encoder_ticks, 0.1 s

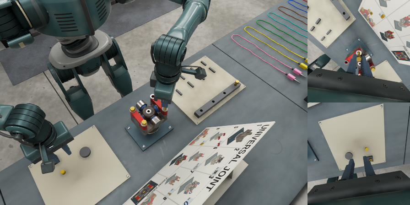R joints 105 62 -110 110 94 -81 47, 429 -292 117, 1 0 -100, 0 -100 0, 27. L joints 94 16 -85 78 -88 98 99, 507 45 186, 0 2 -100, 60 -80 -2, 14. Torso joints 427. Base. Camera 761 -211 716, -43 35 -83, 62 78 1
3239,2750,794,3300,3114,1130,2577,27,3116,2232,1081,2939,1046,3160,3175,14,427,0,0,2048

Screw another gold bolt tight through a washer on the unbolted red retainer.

3239,2751,794,3300,3114,1130,2577,27,3110,2232,1077,2942,1042,3153,3176,9,427,0,0,2048
